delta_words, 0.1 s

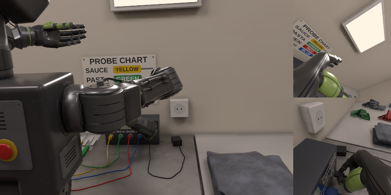R -12 474 1149, 7 86 51, 99 0 -14, 1, tips 13 37 123, 16 61 126, 7 46 63, -10 43 56, -22 42 50. L -228 -12 927, 99 -9 -6, -7 -9 -99, 96, tips 15 12 123, 21 -106 124, 4 -106 125, -13 -107 122, -28 -104 102. Base. Camera 1325, -1 25 97, 100 5 0

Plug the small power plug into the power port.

R right 2 down 3 near 14 close 1t503511497i502488496m500500500r500500500l501499501 L right 0 tipaway 0 B500500500
